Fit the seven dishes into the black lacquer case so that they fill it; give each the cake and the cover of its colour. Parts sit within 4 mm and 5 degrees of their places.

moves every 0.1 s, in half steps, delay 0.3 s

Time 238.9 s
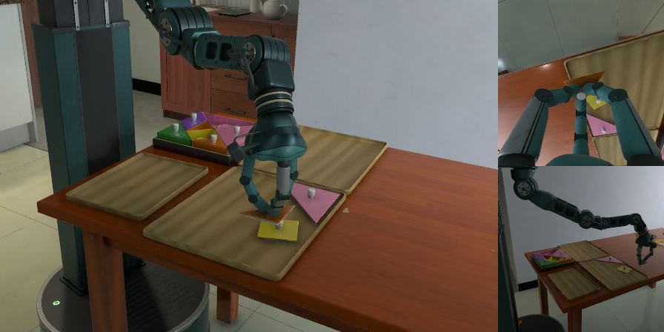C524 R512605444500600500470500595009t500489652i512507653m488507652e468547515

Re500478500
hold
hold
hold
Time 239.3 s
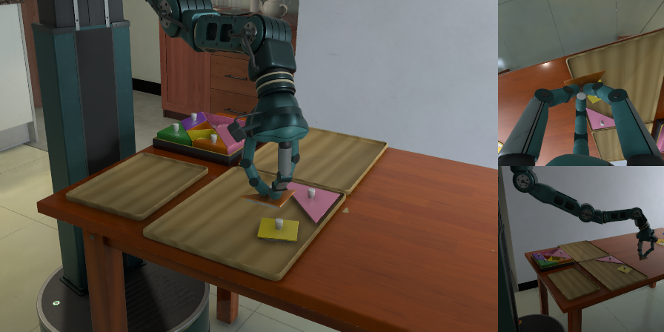C524 R512599444500600500470500595009t500489652i512507653m488507652e468539515

hold
R497498508
R495500520500498500500
R489504543500494500500
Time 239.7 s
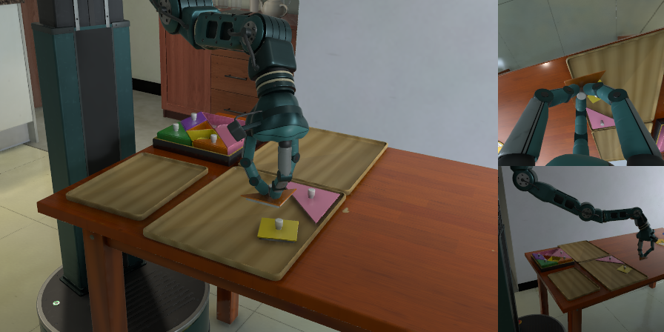C524 R512599444500600500470500595009t500489652i512507653m488507652e468538515

R481506565500490500500
R472508590500488500500
R468510607500486500500
R466512618502484501500
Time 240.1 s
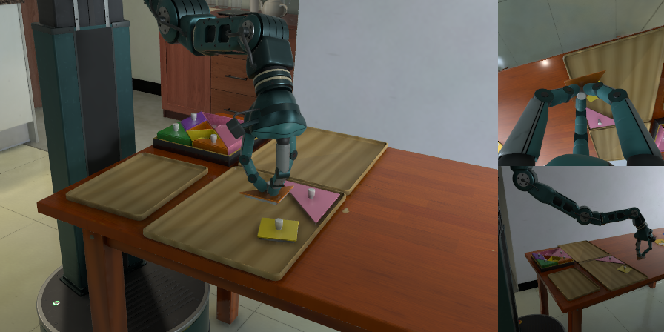C524 R511599447500600500469500595009t500489652i512507653m488507652e466546519

R466512619502484501500
R466512618502484501500
R465512617502484501500
R464512619502484501500
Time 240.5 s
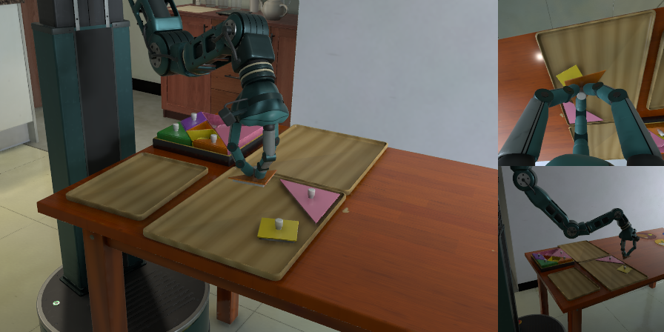C524 R506601467501600499460501592009t500489652i512507653m488507652e458566535

R466512618502484501500
R466512618502482501500
R465514617502482501500
R465514617502482501500
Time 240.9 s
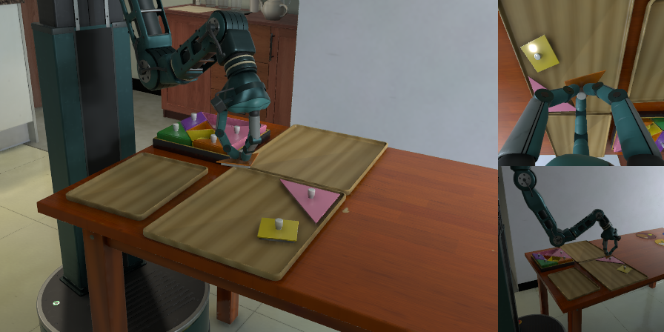C524 R498604496501600499448501585009t500489652i512507653m488507652e447578553

R465512617502482501500
R465512617502480501500
R465512617502480501500
R465512617502480501500
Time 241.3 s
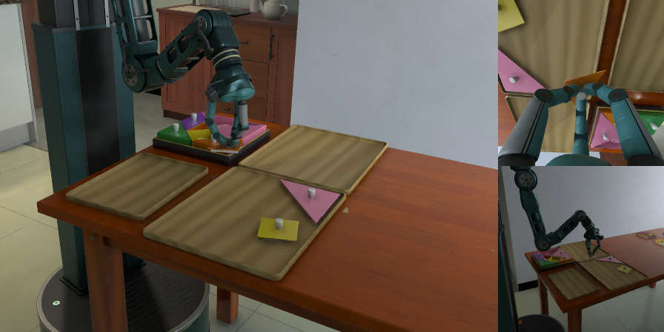C524 R490606521501600499437501578009t500489652i512507653m488507652e434584569

R465514617502480501500
R463514616502480501500
R463512614502480501500
R465512615502480501500
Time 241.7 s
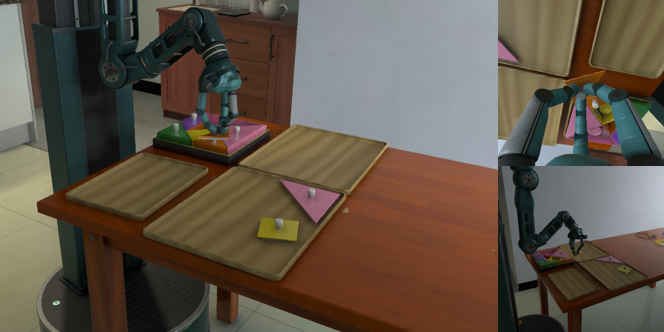C524 R483609547501600499426501568009t500489652i512507653m488507652e416584579

R466512613502482501500
R469514606502484501500
R472518596502484501500
R480522574502488501500
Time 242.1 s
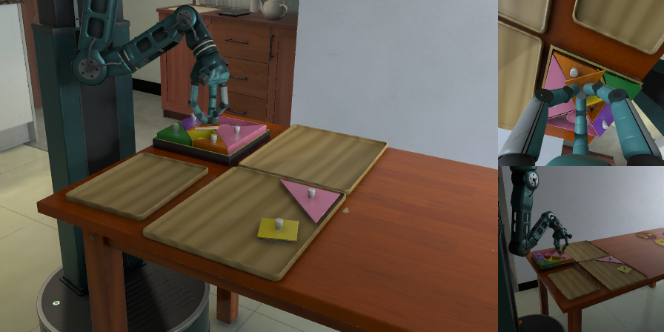C524 R476611568500600499418501557009t500489652i512507653m488507652e401581573

R489526543502494501500
R495522520
R500514506
hold
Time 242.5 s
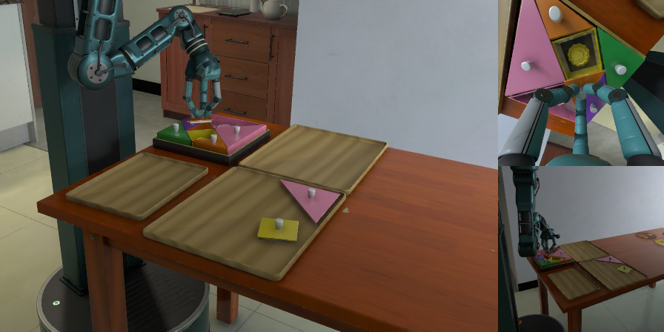C524 R469615591501600499411501546009t500489652i512507653m488507652e405581562

R500502500
hold
hold
R500500500
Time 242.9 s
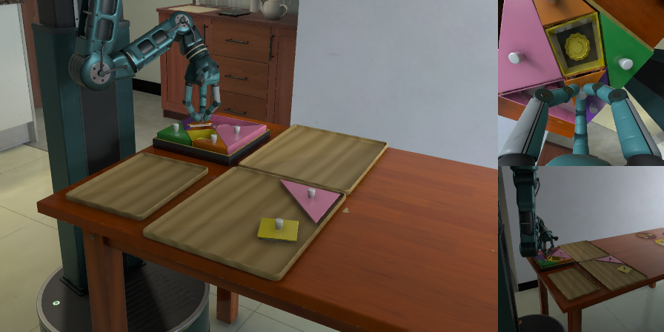C524 R469618594500600500411500545009t500489652i512507653m488507652e405581561

R502502501500502500500
R502508501500506500500
R502512501502508501500
R500512500502506501500
R500512500
R500508500
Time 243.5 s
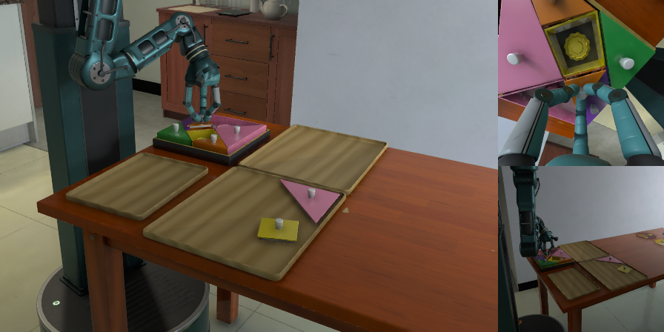C524 R469619594500600500412500547009t500489652i512507653m488507652e405581561

R500504500
hold
hold
Rt500509496i488493494m511494494
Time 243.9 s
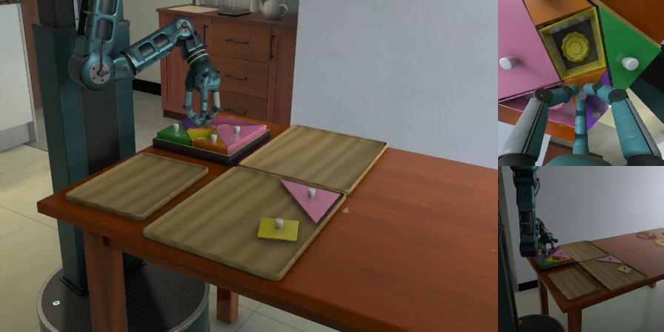C524 R469622594500600501413500550009t500489652i512507652m488507652e405581561

Rt500501500i499500500m501500500
Rt500499500i501500500m499500500
Rt500498500i501501500m499501500
R500500500t500498499i502501499m499501499
R500496500t500497499m498501499
R500490500t500491500i507504500m493504500
R501484498t500486500i511506500m489507500
R501480496m491505500
R503480491498502499500t500493500
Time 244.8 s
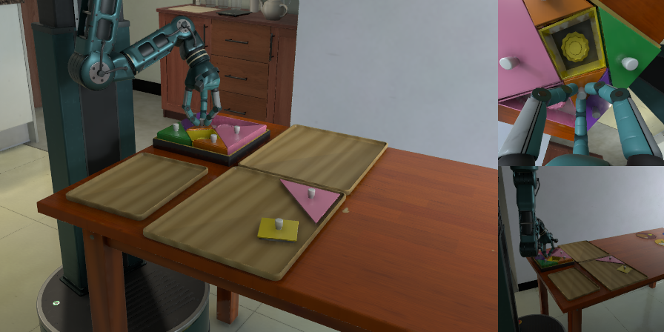C524 R469622594500600501413500550015t500486652i514508653m485508652e405581561

R512486472500506500500m498501500
R522496451500512500500
R531500424500516500500
R539500403498520499500
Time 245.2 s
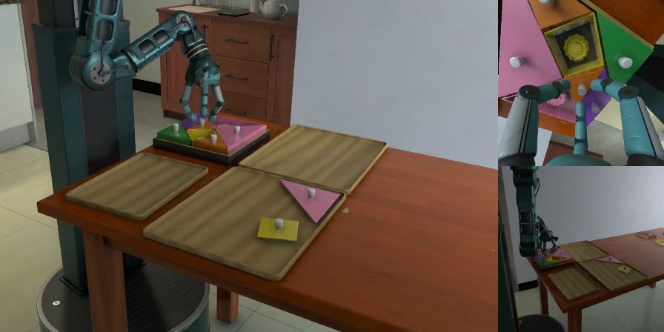C524 R469618593500600501413500550038t500472652i523513652m476514652e406581562

R545498393498522499500
R548500390498524499500
R548500390498524499500
R546500389498524499500
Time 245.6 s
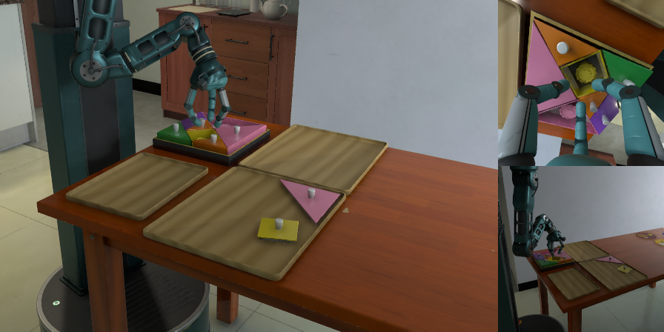C524 R475617578500600501420499560041t500471652i525514652m475514652e402581570

R546500389498524499500
R546500389498524499500
R547500392498522499500
R548498390498522499500
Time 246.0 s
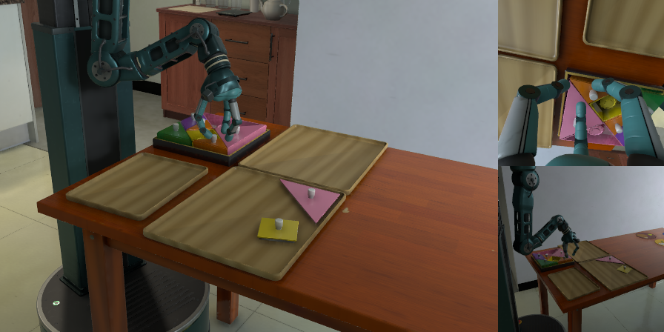C524 R485617554500600501431499573041t500471652i525514652m475514652e413584579

R548498390498524499500
R547500392498524499500
R547500392498524499500
R547498392498524499500
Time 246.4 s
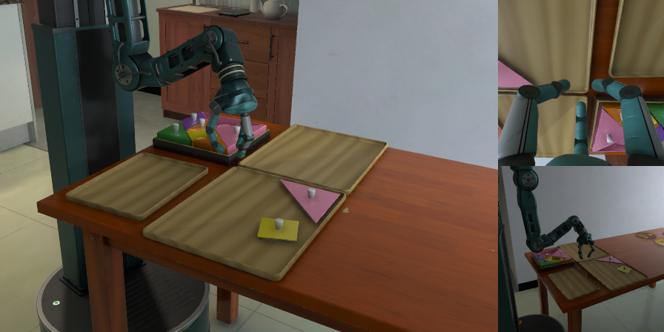C524 R494617530500600501445499583041t500471652i525514652m475514652e430584573

R547498392498524499500
R548500390498522499500
R547500392498522499500
R546500395498522499500
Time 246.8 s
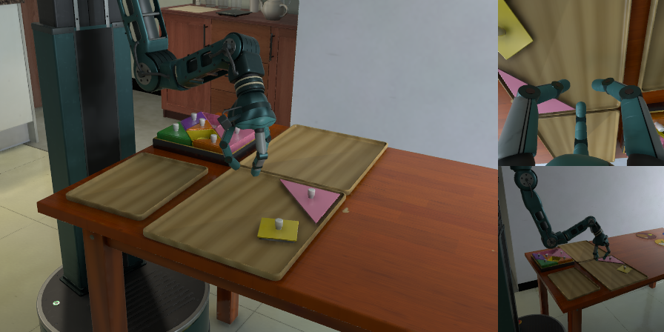C524 R504617506500600501461499592041t500471652i525514652m475514652e446580559

R542504407498520499500
R535510426498518499500
R523516453498512499500
R514520479
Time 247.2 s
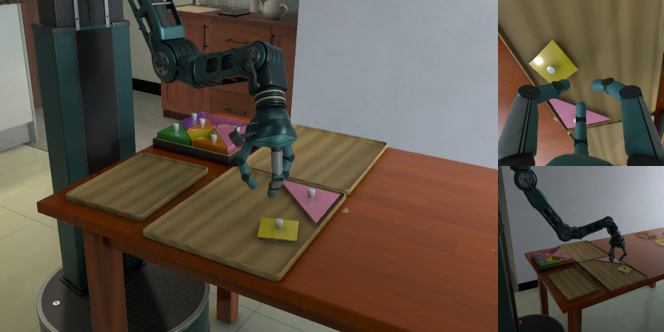C524 R513617482500600501477499597041t500471652i525514652m475514652e460569543

R506518494
R503510499
R500504500
hold
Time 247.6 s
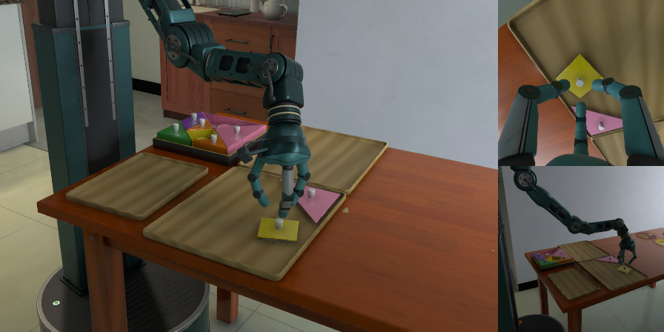C524 R518620471500600501485499599041t500471652i525514652m475514652e468559534

hold
hold
R501504503t500505500i496497500m504498500
R500508500500502500500
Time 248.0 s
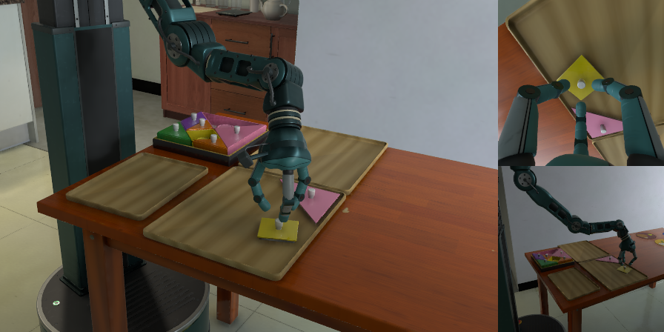C524 R518622471500600500485500599041t500471652i525514652m475514652e468558534

R500516500t500505500
R500522500t500505500i496497500m504498500
R500526500t500505500i496497500m504498500
R500524500t500505500i496497500m504498500
R500518500t500505500i495497500m504498500
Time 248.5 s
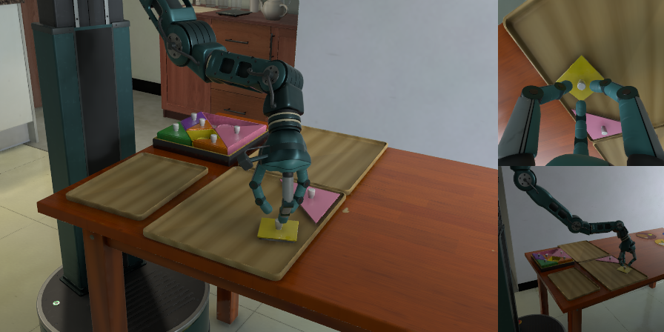C524 R518624471500600500486500599033t500476652i521512652m478512652e468558533

R498512499t500505500i495497500m504498500
Rt500505500i495497500m504498500
Rt500505500i495497500m504498500
Rt500505500i499500500m504498500
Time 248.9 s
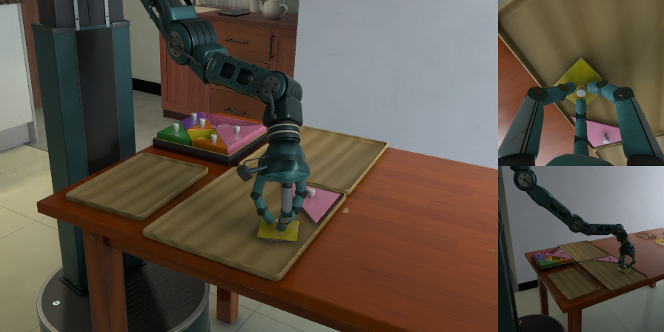C524 R518628471500600500486500599023t500481652i517510653m482510652e469557533

Rt500499500m504498500
Rt500499499m502499500
Rt500508496i489494495m507496496
Rt500514494i483490491m513493492
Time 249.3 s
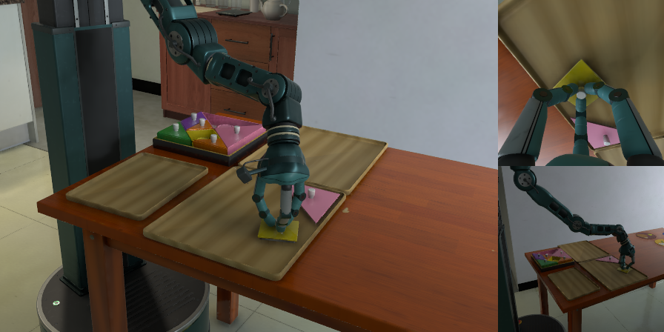C524 R518629470500600500486500599013t500486653i514508653m487508653e469557533

Rt500515493i482489489m514492491
Ri483490490
R502492501
R502480501t500513494
R500460500
R500446500
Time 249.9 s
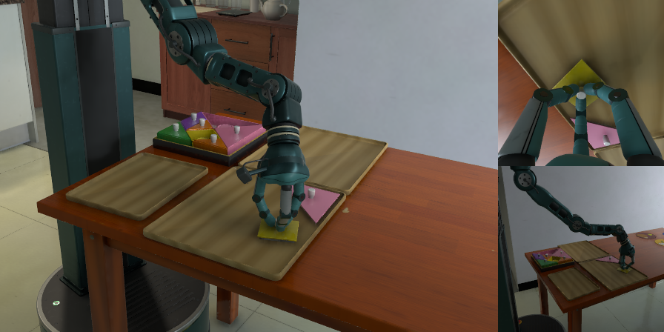C524 R518629471500600500486500599010t500487652i512507653m488507652e469557533

R500440500t500514493i483489489m515491491
R498444506t500515492i481488488m517490489
R491462518499498502500t500517491i479487486m519489488
R483482536499496502500t500518490i478486485m520489487
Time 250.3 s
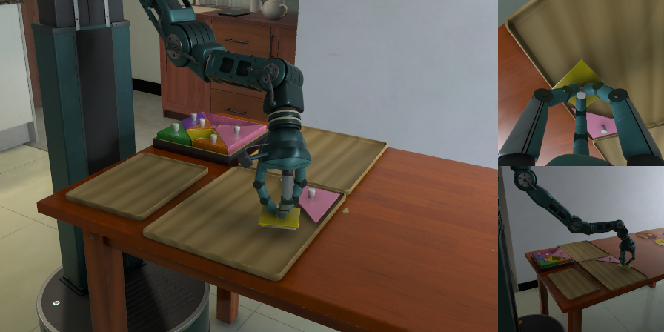C524 R518620471500600500486500599010t500488653i512507653m488507652e468559534

R471494562500492500500i478486485
R461498586500490500500i478486485
R453498600502488501500
R453498607502488501500
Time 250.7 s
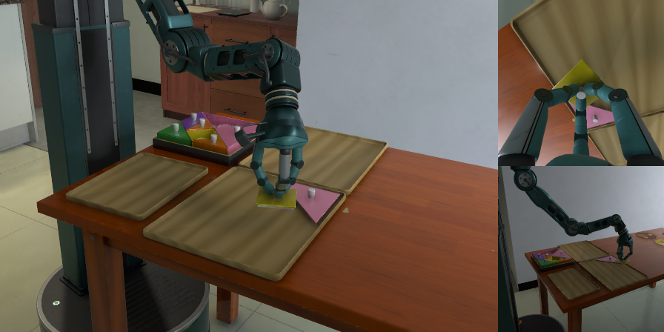C524 R515614476500600499484501599010t500488652i512507653m488507652e465563537

R453500608502488501500
R451500608500486500500
R451500608500486500500
R451500608502486501500
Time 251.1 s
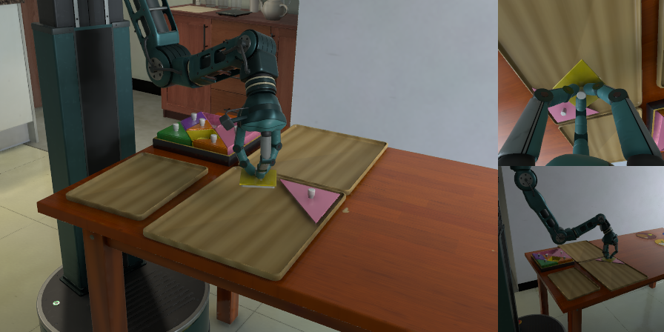C524 R506614498500600500476500597010t500488652i512507653m488507652e454575552

R451500608502488501500
R451500608502488501500
R453502608502488501500
R453502608502486501500
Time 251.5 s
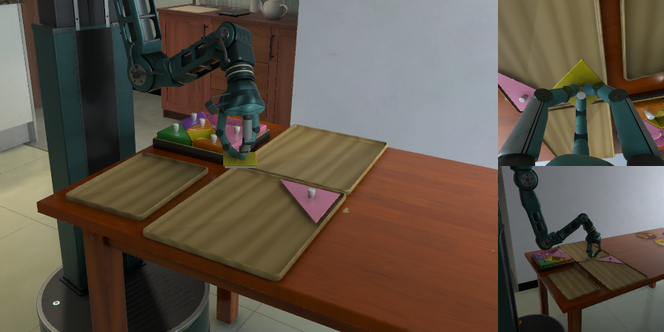C524 R495613521500600499466501594010t500488652i512507653m488507652e439583567

R453500608502486501500
R451500608502488501500
R453500608502488501500
R453502607502488501500i478486485
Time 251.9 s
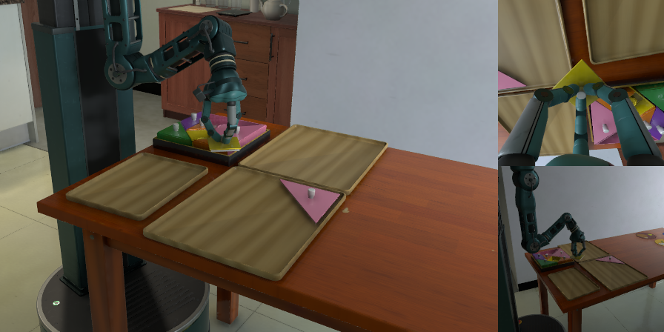C524 R485614545500600500457501590009t500488652i512507653m488507652e422585577

R460506594502488501500i478486485
R465510579502490501500i478486485
R479516552i478486485
R490522528502498501500i478486485
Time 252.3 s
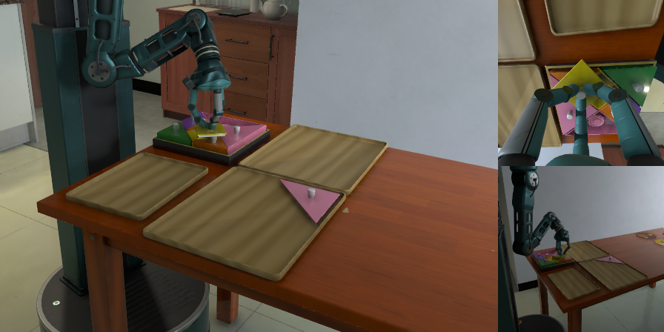C524 R475614568500600499449500586009t500488652i512507653m488507652e407583575

R498518512i479486485
R499510504i479486485
R500504500i479486485
Ri479486485
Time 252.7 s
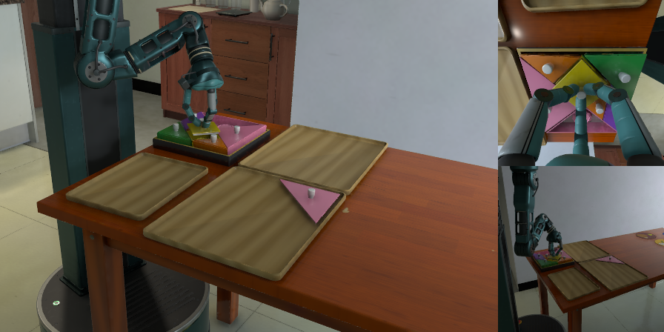C524 R471617577500600500445500584009t500488652i512507653m488507652e404582568

Ri479486485
Ri479486485
Ri479486485
R500500500501500498500i479486485
R501502498501502498500i479486485
R501506498499506497500i479486485
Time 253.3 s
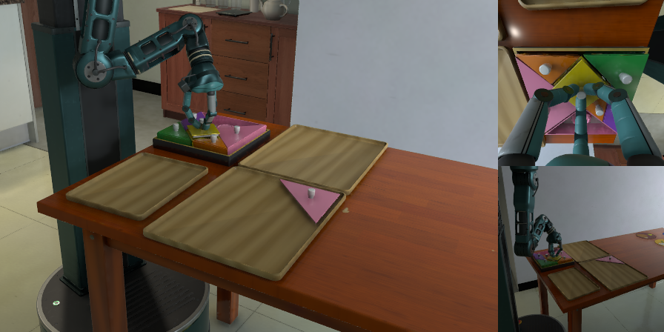C524 R471618578500600500445500584010t500488652i512507653m488507652e404582568

R501508498499506497500i479486485m520489486
R500510500501504498500i479486485
R500510500i479486485
R500508500i479486486
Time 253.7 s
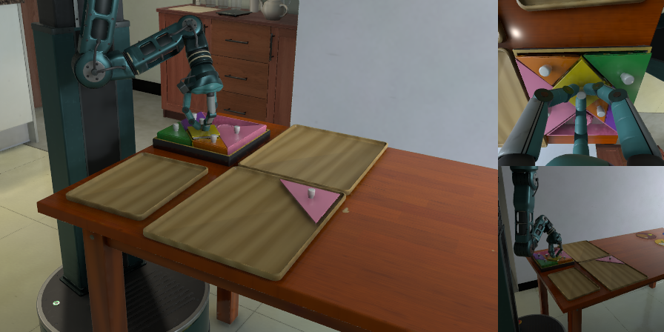C524 R471619577501600500447500585010t500488652i512507653m488507652e403582568

R498506499i479485485m519489487
Ri479485485
Ri479485485
Ri479485485
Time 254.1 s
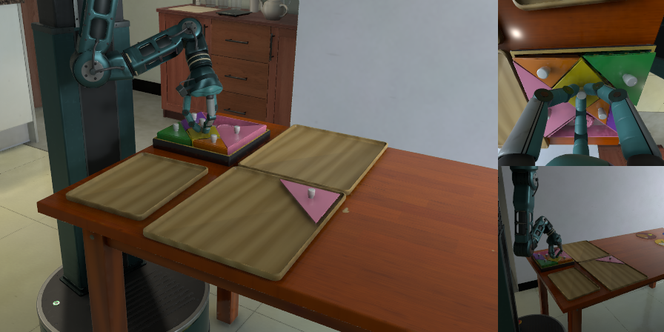C524 R471621577502600501449501586009t500488652i512507653m489506651e402581568

Ri479485486
Ri479485486
R500502500i479485485
R500496500i479485485
R500486500i479485485
R500474500i479485485
R500468500t501517490i479485485
R500468500t501517490i479485485
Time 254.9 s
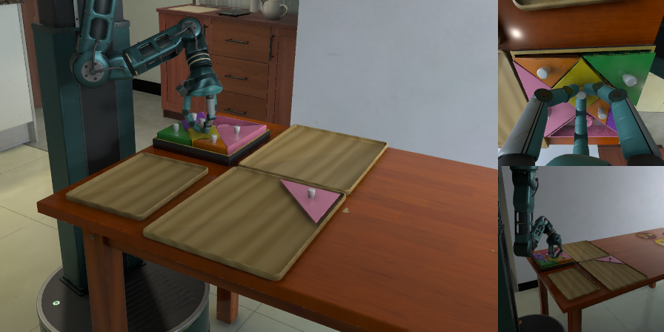C524 R471621577502600501449501586009t500488652i512507653m489507651e402581568

R500476500t501517490i479485485
R500486500i479485485
Ri479485485
Ri479485485
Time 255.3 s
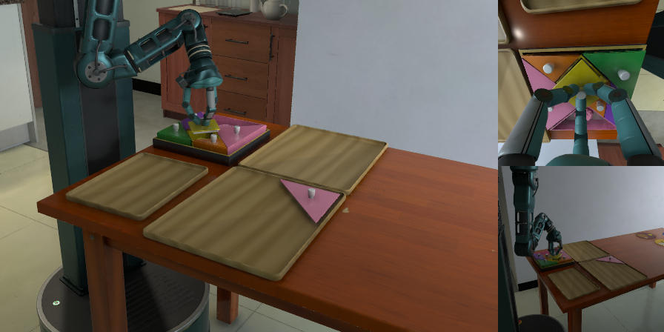C524 R471615577502600501449501586009t500488652i512507653m489507651e405582568

R500498500i479485485
Ri479485485
Ri479485485
R500502500i479485485
R500504500i479485485
R500508500500498500500t501517490i479485485
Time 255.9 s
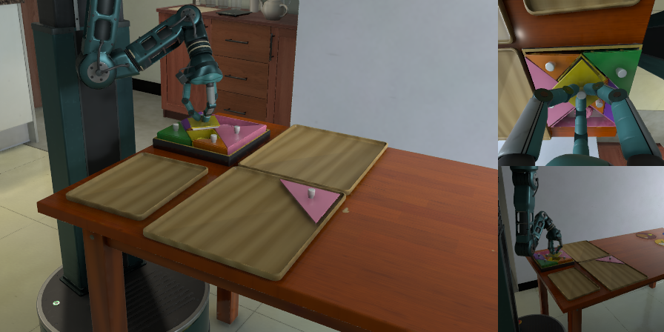C524 R471613577502600500449501586009t500488652i512507653m489507651e405582569

R500510500499498502500t501517490i479484485
R500514500499498502500t501517490i479484485
R499514502i479484485
R499514502500498500500t501517491i479484485
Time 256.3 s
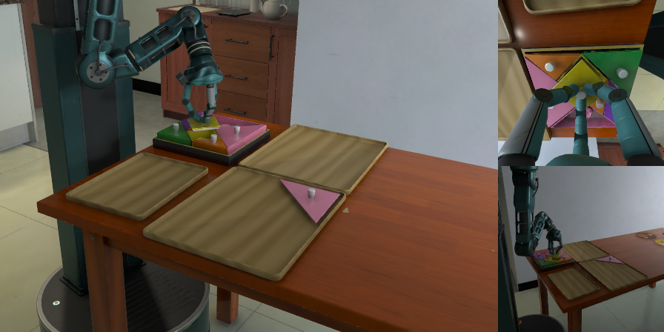C524 R471614577502600500448501585009t500488652i512507653m489507651e405582569

R500514500499498502500t501517491i479484485
R500514500499498502500t501517491i479484485
R500514500500498500500t501517490i479484485
R500514500t501518490i479484485
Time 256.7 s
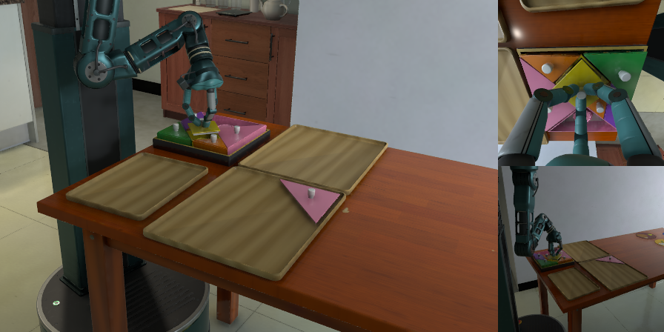C524 R471617578501600500447500585009t500488652i512507653m489507651e404582568

R501512498t501518490i479484485
R501508498t501517491i479484485m519489488
R500504500t501517491i479484485
R500502500t501517490i479484485
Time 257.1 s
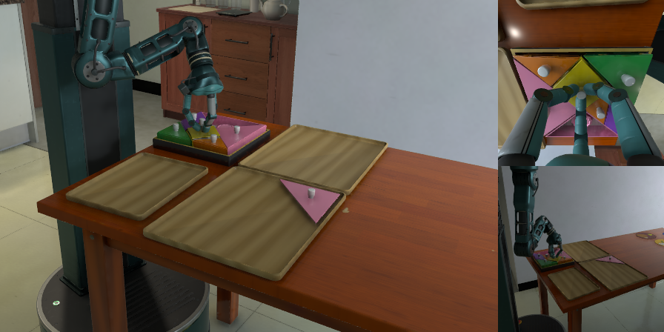C524 R471621578500600500446500584009t500488652i512507653m489507651e403582568

Rt501517490i479484485
Rt501517490i480484485
Rt501517491i480484485m520489487
R500502500t501513494i484487490m515492491
Rt500504498i494496497m505497497
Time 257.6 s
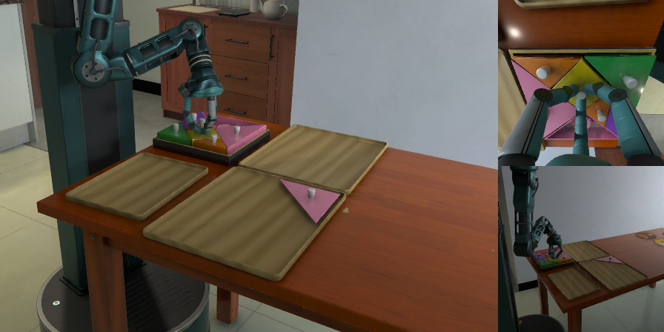C524 R471622577500600500446500584011t500487652i512507653m488507652e403581568

R500500500t500499500i501500500m499500500
Rt500499500i501501500
R500502500t500499500i501501500m499501500
R500498500t500498500i502501500m498501500
R500494500t500494500i505503500m495503500
R500490500t500487499i509505499m490506500
R500486500t500487499i510506499m489506500
R503480499t500491500
R507478492500502500500
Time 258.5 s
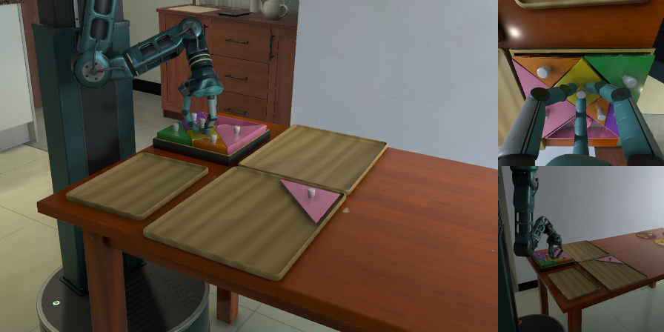C524 R471621577500600500446500584020t500482653i516509653m484509652e403582568

R524486475500506500500
R541496455500512500500
R561500437500518500500
R574500423500520500500
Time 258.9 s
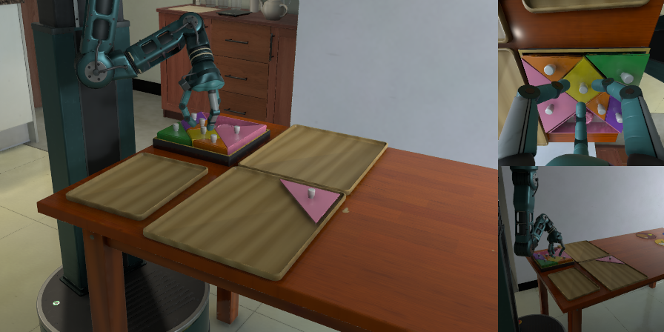C524 R472617576501600500447500585041t500471652i525514652m475515652e404582569

R582500413498522499500
R583500411498524499500
R583500411498524499500
R583498411498524499500
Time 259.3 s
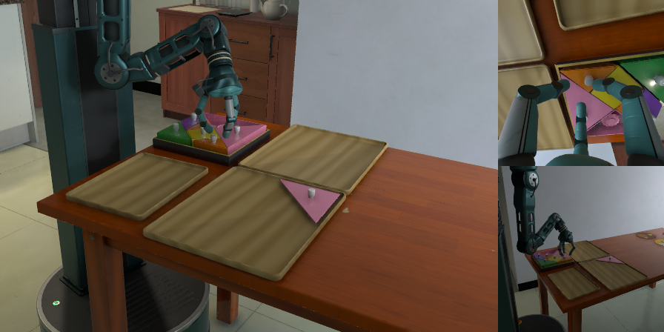C524 R486617561500600501458499591042t500471652i525515652m474515652e415584576

R585498411498522499500
R585500411498522499500
R582500413498524499500
R584498413498524499500
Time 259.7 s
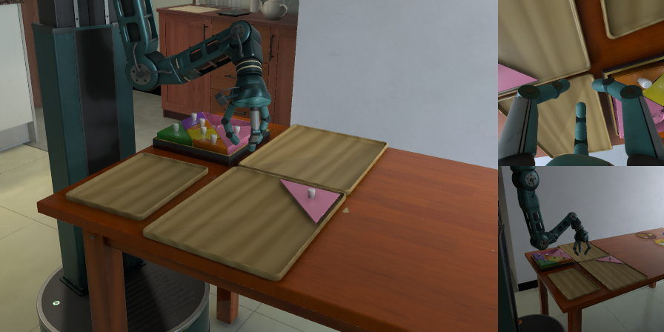C524 R503617542500600500475500597042t500471652i525515652m474515652e436584574

R584498413498524499500
R582500415498524499500
R574504423499520497500
R563510438499516497500
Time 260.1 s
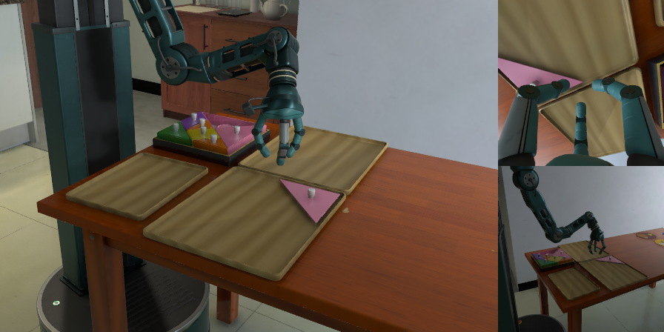C524 R521617522500600500492500600042t500471652i525515652m474515652e457577564

R541518462498512499500
R521522482
R508518494
R502510501
